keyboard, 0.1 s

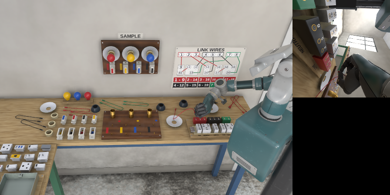R 305 981 1089, -83 56 2, -2 1 -100, 0, tips 19 38 107, 19 53 109, 7 45 62, -10 43 56, -22 42 51. Base. Camera 1916, 2 63 78, 100 -3 0

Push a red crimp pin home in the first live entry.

-
